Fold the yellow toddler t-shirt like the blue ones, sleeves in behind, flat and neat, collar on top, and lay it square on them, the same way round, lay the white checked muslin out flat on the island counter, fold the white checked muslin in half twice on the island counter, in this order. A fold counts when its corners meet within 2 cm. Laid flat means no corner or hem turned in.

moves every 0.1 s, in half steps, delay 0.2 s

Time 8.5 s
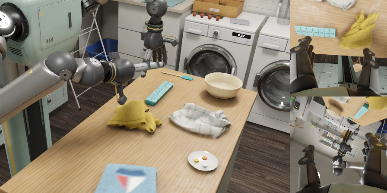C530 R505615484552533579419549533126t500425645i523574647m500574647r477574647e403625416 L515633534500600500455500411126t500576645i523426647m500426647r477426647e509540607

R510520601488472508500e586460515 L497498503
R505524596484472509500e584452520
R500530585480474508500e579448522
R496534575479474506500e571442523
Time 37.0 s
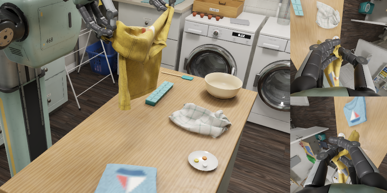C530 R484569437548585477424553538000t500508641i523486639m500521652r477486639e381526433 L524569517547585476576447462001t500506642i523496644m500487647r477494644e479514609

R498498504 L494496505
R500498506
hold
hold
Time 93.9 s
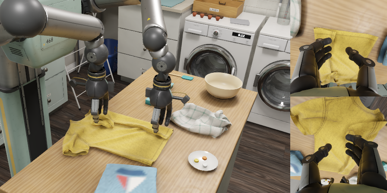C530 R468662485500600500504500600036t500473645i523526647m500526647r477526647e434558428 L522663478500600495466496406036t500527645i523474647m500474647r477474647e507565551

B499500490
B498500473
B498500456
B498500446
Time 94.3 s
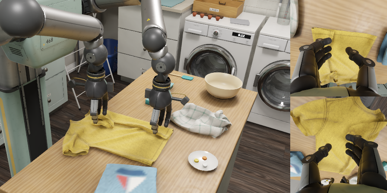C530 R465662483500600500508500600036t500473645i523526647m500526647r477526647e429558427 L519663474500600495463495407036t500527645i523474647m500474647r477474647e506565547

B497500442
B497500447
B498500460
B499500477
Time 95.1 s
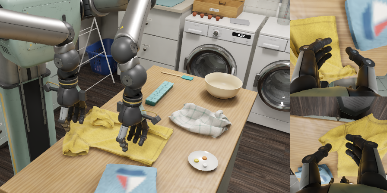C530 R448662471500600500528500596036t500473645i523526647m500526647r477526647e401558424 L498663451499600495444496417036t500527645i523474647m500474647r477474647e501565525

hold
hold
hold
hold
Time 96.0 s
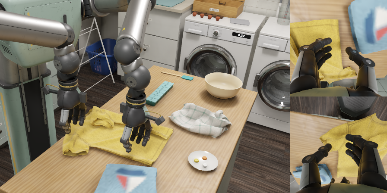C530 R448662466500600502521498598036t500473645i523526647m500526647r477526647e396560421 L502664450500600498449498414036t500527645i523474647m500474647r477474647e499567523

R501508472504482500500t500501500i500499500 L523508501507490497500i500501500m500501500r500501500
R501510477504482500500 L521510501507488497500
R502512482504482498500 L516512501505488496500
R501512487504484498500 L510512499505490496500
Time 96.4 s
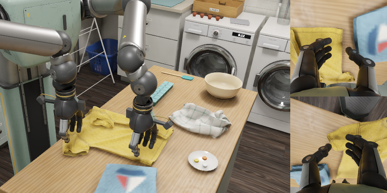C530 R448665458499600507507493600035t500473645i523526647m500526647r477526647e391562418 L508666449502600504456504411035t500527645i523474647m500474647r477474647e494571518

R500512493504484500500 L506512502507490497500
R499514497503490499500 L502512504
R502516501 L501512503
R502518504 L501514506
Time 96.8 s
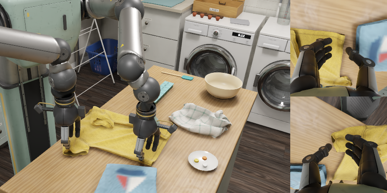C530 R448668455499599510495490599035t500473645i523525647m500526647r477526647e389565417 L510669448503600508463509408035t500527645i523475647m500475647r477475647e490575514

R501520503 L500516504
R499522502e511506502 L500518504
R499522502e511506502 L498518503
R501522503e510514499 L500518504
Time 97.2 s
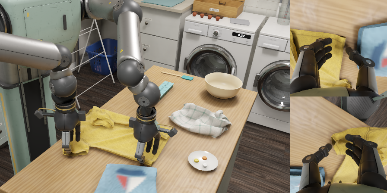C530 R448673455499599510494490599035t500473645i523525647m500526647r477526647e391567417 L510673448503600508463509408035t500527645i523475647m500475647r477475647e490578513

R501522503 L500516504
R501514503 L500510504
hold
Rt500499500
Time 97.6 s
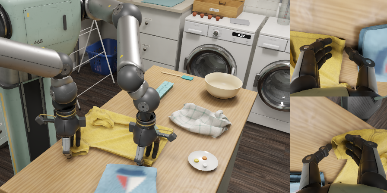C530 R448677455500599510495490599034t500474645i523525647m500526647r477526647e392569417 L510676448503600508463509408034t500526645i523475647m500475647r477475647e490580513

hold
Rt500501500i500498500m500498500r500498500 Lt500499501i500502500m500502500r500502500
R501502506i500499500m500499500 L502506508t500499500i500501500
R500502507t500505499i500497499m500497499r500497499 L502506511t500495499i500503499m500503499r500504499
R501502510t500507499i500496499m500496499r500496499 L501506513t500493498i500504499m500504499r500504499
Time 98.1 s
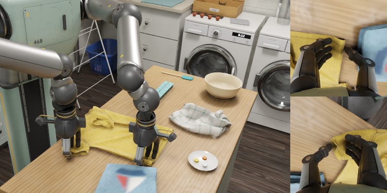C530 R448678455500600509495491599033t500474644i523524647m500525647r477524647e393569417 L510676448503600507463508408032t500526645i523476647m500476647r477476647e490580513

R500502512 L503506514t500495499i500502499m500502499r500503499
R499502509t500506499 L501506513t500495499i500502499m500502499r500502499
R497502508i500497500m500497500r500497500 L501504513t500496500i500502500m500502500r500502500
R497502508t500504500
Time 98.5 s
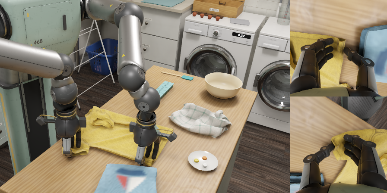C530 R448678456500600510495490599024t500480643i523521646m500521646r477521646e393570417 L511677449503600507463508407025t500521643i523479645m500479646r477480646e491579514

Rt500503500m500497500 L501504510t500497500m500502500r500502500
R500500507t500503500i500498500r500498500 L501504510t500497500i500502500m500502500r500502500
Rt500503500i500497500m500497500r500497500 L502504511t500497500i500502500m500502500r500502500
Lt500497500i500502500m500502500r500502500
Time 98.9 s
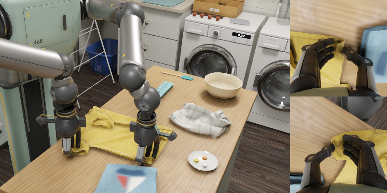C530 R448678456500600510495490599018t500483643i523518646m500518646r477519646e393570417 L511677450503600508463508407019t500518643i523481646m500481646r477482646e492579515

R500500504t500503500i500497500m500498500r500497500 Lt500497500i500502500m500502500r500502500
R500500504m500497500 Li500502500m500502500
Rt500503500i500498500r500498500 Lt500498500m500502500r500502500
Ri500498500m500497500r500498500 Lt500498500i500502500m500502500
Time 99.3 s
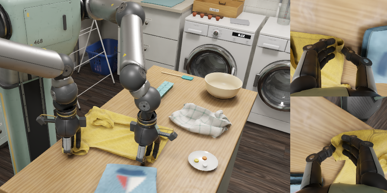C530 R448678457500599510494490599012t500486643i523515646m500515646r477515646e393570417 L511677450503600508463508407014t500515643i523484645m500484646r477484646e492579515

Rt500503500i500497500r500497500 Lt500498500m500502500r500502500
Rm500497499 Lt500498500i500502500m500502500
R501500503t500503499i500497499r500497499 Lt500498500r500502500
Rm500497499 Li500502500m500502500
Ri500498500m500497500 Lt500498500m500502500r500502500
Rr500499500 Li500502500m500502500
Lt500498500m500502500r500502500
Rt500502500i500499500 Lm500502500
Rr500499500 Lt500498500i500502500m500502500r500502500
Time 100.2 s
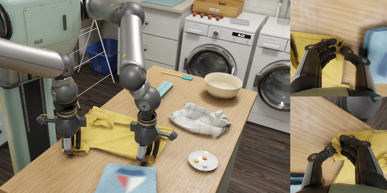C530 R448678457500599510494490599005t500490643i523511646m500512646r477511645e393570417 L511677451504600508463509408006t500511642i523487645m500487646r477488645e492579515

Lm500503500r500502500
Rt500503499i500498499m500497499r500499500
Ri500498500r500499500 Lt500498500i500502500r500502500
hold
Rr500499500 Lm500502500r500502500
Ri500499500m500498500r500499500 Lt500498500i500502500m500503500r500502500
hold
R501498503t500502500i500499500r500499500 L500502504r500502500
R502488508497504501500 L500496507496500502500t500498499i500502500m500503499
R504474517494508501500i500499500m500497499r500499500 L501488510493500503500t500497499m500503499r500502500
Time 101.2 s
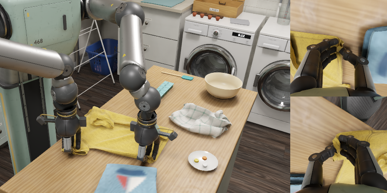C530 R448678457500599510495490599002t500492642i523509645m500511646r477509645e393570417 L511677451504600508463509408002t500509643i523491645m500489646r477491645e492579515

R503466521493508500500t500502499r500499500 L502482511m500504499
R503466521491508499500i500498500r500499500 L502480511494500501500i500501500
R504468519493510500500r500499500 L501480510493500503500i500501500r500501500
R504468519493510500500t500502499 L502480511493500503500t500497499
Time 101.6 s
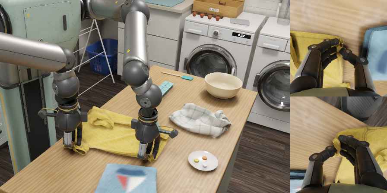C530 R449673460500600506500494600001t500492643i523508646m500511646r477508645e396566419 L512675452502600505463506407001t500508643i523492645m500489646r477493645e497575519

R504468519493510500500 L502480508495500504500i500501500
R502470518494508501500m500496499r500499500 L502482508496500502500m500504499r500501500
R502482511497504501500 L500488507497500501500t500496499
R500494504497502501500
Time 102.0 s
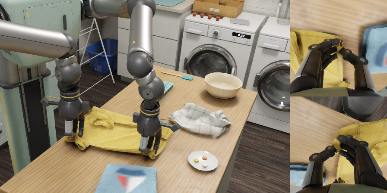C530 R450666463500600501507499600001t500492643i523507646m500511646r477508645e399561422 L512670453500600501463501407001t500508643i523493645m500490646r477493646e502572524

Li500501500m500505499
Lr500501500
Rt500503499 Lt500496498
hold
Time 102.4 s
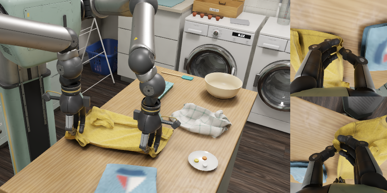C530 R450665464500600500509500600001t500492643i523507646m500510646r477507645e400560422 L512669453500600500463500407001t500508644i523493645m500490647r477494646e502571524

R502494511500502500500 L500498507497500501500i500501499m500506498r500501499
R510480528494512501500 L505496515491500503500
R518468542492518502500e548474533 L509494520487500506500i500501500
R520468551491520503500e554470542 L508494524487500506500
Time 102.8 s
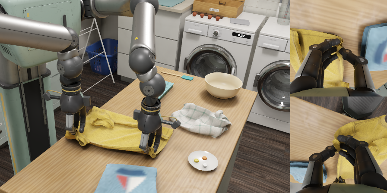C530 R451663466500600498512502599001t500492643i523507645m500511646r477507645e403559424 L512669454499600497463497407001t500508643i523494645m500490647r477495645e506571527

R518476550491522503500e554474545 L506496523485500505500
R517486547492522502500e555470552 L506498520484500506500
R517492547492522502500e556470557 L505498518486500507500
R518498550489522502500e562480566 L505500518487500506500
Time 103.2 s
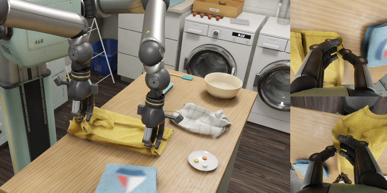C530 R456658477497600492528509596001t500492643i523507645m500511646r477507645e415552434 L515669458495599486463485408000t500508643i523495645m500490647r477495645e515570539

R520504554488522504500e564482577 L506504520485500505500
R519510555487524506500e564488582 L506506523485500505500
R519512555486524503500e561504575 L505504522486500507500
R515514550488524504500e555512569 L504506517486500507500
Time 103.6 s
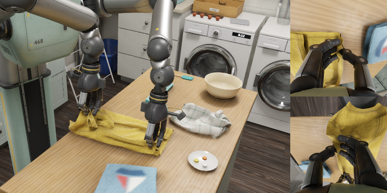C530 R460658487491598484544519588001t500492643i523507645m500511646r477507645e429547451 L516670462491597476464474410000t500508643i523495645m500490647r477495645e522572550

R513518542490522505500e547506571 L503506514487500506500
R512520536490518505500e540506571 L501506513489500502500
R510522533491516506500e534516558 L501508513491500503500
R509524530494516506500 L500508512492500505500
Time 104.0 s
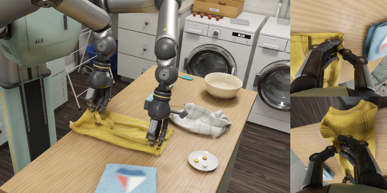C530 R464662497484596477557528577001t500492643i523507645m500511646r477507645e439549467 L517671465487593466465464413000t500508643i523495645m500490647r477495645e527575560

R508528524494516506500 L502506508491500503500
R508532522493514507500 L502506508492500502500
R505530518494512506500 L498506506493500503500
R501516510
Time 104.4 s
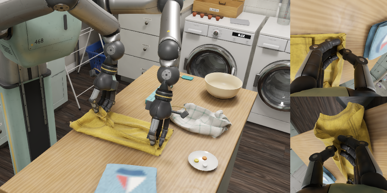C530 R467669503476593474564536568000t500492643i523507645m500511646r477507645e446556477 L518673467484591460466457416000t500508643i523495645m500490647r477495645e529578566

R497502501500502500500
L497498498
hold
hold
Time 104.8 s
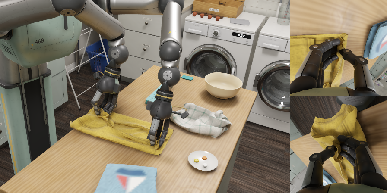C530 R467671504474593474565537566000t500492643i523507646m500511646r477507645e448558478 L518673467483590459467456417000t500508643i523495645m500490647r477495645e530579567

hold
R496500500 L497498501
L497498498
hold
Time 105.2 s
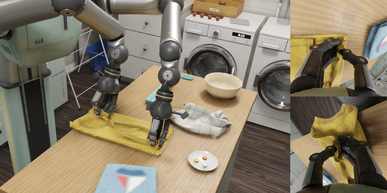C530 R467671504474593474565537566000t500492643i523507645m500511646r477507645e448558478 L518673468483590459467456417000t500508643i523495645m500490647r477495645e530579567

hold
hold
hold
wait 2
R500502504t500504499i500499500m500495499r500499500 L497500505498500499500t500494498i500501500r500501500
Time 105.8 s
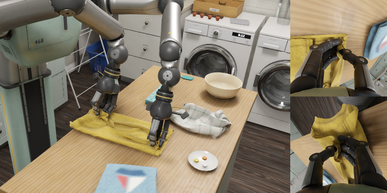C530 R467671504474593474565537566000t500492643i523507646m500511646r477507645e448558478 L518673467483590459467456417000t500508643i523495645m500490647r477495645e529579567

R501504510501500498500t500506498i500498499m500495498r500498499 L501500510496500500500t500493497i500502499m500507497r500502500
R501504513502500497500m500494498 L501500513496500502500
R501504513505500496500i500498499 L501500510t500493497
R502502508506500494500t500503498i500500501m500495498r500500501 L500500507503500499500t500496498i500499500m500506498r500499500
R502500504507500493500t500498500i500504501m500498499r500504501 L500498504509500497500t500501500i500496501m500502499r500496501
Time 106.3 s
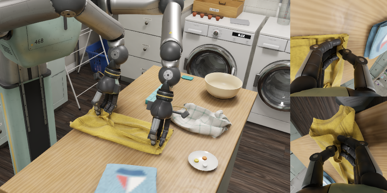C530 R468672506475593475566536566000t500493643i523505645m500511647r477505644e448559478 L519674469483589457467454418000t500507643i523496645m500490647r477496645e530580570

R502500501508500491500t500493502i500508502m500502500r500507502 L498496503513500494500t500507501i500491502m500498499r500491501
R502498501508500491500t500494502i500505501m500501500r500505501 L498496503514500493500t500505502i500494502m500500499r500494502
R500498500508500491500t500492502i500506501m500504500r500506501 L500498504514500493500t500508501i500494501m500496500r500493501
R502498501508500491500t500496501i500503500m500502500r500503501 L500498504513500494500t500503501m500498501r500497501
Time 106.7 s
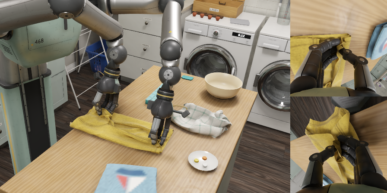C530 R469673507480596480568528568004t500490644i523510646m500511646r477510646e447559474 L519674470485592463466461415004t500511644i523491646m500489646r477491646e529577566

R502498501507500493500t500495500i500505500m500504500r500505500 L500498504513500494500t500505500i500495500m500495500r500495500
R502498501509500494500t500498500i500502500m500501500r500502500 L500498504513500494500t500501500i500498500m500499500r500498500
R501500503509500494500t500496500i500504500m500504500r500504500 L500498504515500495500t500504500i500496500m500496500r500496500
R502500504508500491500t500498500i500502500m500502500r500502500 L498496506515500495500t500502500i500499500m500499500r500499500
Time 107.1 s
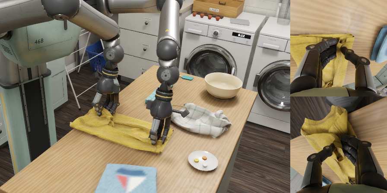C530 R470672508486598486569520570013t500484645i523515647m500515646r477515646e445559468 L520674472489596473464471411013t500516645i523486646m500486646r477486647e527574560

R504498505507500493500t500495500i500505500m500505500r500505500 L500496507513500494500t500505500i500496500m500495500r500496500
R506498509507500493500t500498500i500501500m500502500r500501500 L502496511513500494500t500501500i500499500m500499500r500499500
R508498513507500493500t500496500i500504500m500504500r500504500 L504498517513500494500t500504500i500496500m500496500r500496500
R510496514507500493500t500498500i500502500m500502500r500501500e496498495 L504498519513500494500t500501500i500498500m500499500r500498500
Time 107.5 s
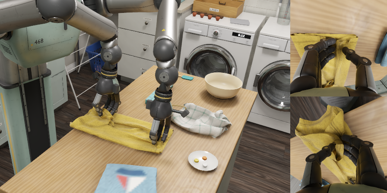C530 R471673509491599492570512570020t500480645i523518647m500518646r477518647e443559464 L521674473493598483464482409019t500519645i523483646m500482646r477483647e524572554

R510496514506500494500t500496500i500504500m500503500r500503500 L504496519513500494500t500505500i500495500m500496500r500495500
R508496513506500494500t500498500i500501500m500501500 L504494517513500494500t500501500i500499500m500499500r500499500
R507496512507500493500t500497500i500502500m500502500r500503500 L501494513513500494500t500504500i500496500m500496500r500496500
R503496507507498493500 L501494510510500495500t500501500i500499500m500498500r500499500
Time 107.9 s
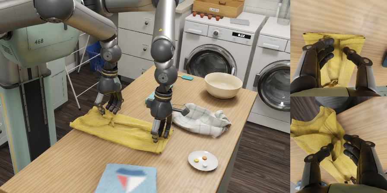C530 R474672512496600496570506571026t500477645i523521647m500521646r477521647e442559463 L522674478497600493463492407025t500522645i523479646m500480647r477479647e522570550

R501490503503494495500i500502500m500502500r500502500 L500490507507498497500t500503500i500497500m500497500r500497500
R501482503501490498500m500502500 L500484504504494498500t500501500i500499500m500499500r500499500
R501472503500488500500t500499500i500502500r500501500 L500474504501492498500t500502500i500498500m500498500r500498500
R499464502500488500500t500498500m500502500r500501500 L500466504500492500500i500499500m500499500
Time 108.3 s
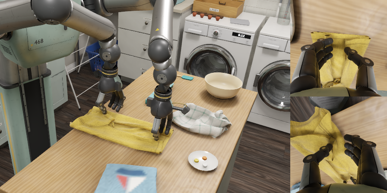C530 R476671513500600500568500573030t500475645i523523647m500523647r477523647e441558461 L523672479500600499464499407030t500524645i523477647m500477647r477477647e520568548

R499456502500488500500r500501500 L498460503500492500500t500502500i500499500m500498500
R498456499500490500500i500501500r500501500 L496462502500494500500i500499500m500499500
R497472498500494500500 L497474501500496500500
R497490501
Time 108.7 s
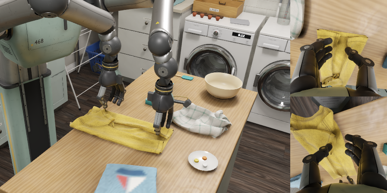C530 R476663514500600500561500579034t500474645i523524647m500525647r477524647e438553461 L523665480500600500470500405033t500526645i523476647m500475647r477475647e520564550

hold
hold
R497496479500488500500 L501500506502486501500
R496492459500478500500e480484480 L505500510502472504500
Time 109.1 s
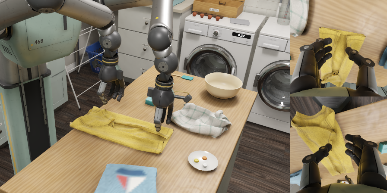C530 R476660513500600500560500580034t500473645i523525647m500525647r477525647e438552461 L523663480500600500471500404034t500527645i523475647m500475647r477475647e520564550

R497492450500474500500 L508502510502468504500
R499494454500474500500 L508502510501470503500
R499494454500474500500 L507500512501468503500
R499492457500474500500 L507500512502468504500
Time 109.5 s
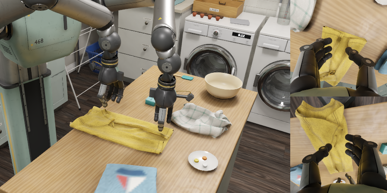C530 R476659505500600500546500589034t500473645i523525647m500525647r477525647e433549456 L525664482498600501490501400034t500527645i523475647m500475647r477475647e521566552

R503494459500472500500 L507502512502468504500
R504496460500472500500 L507502512502468504500
R508496462500474500500 L506500509502470504500
R510496466500476500500 L506500509503470502500
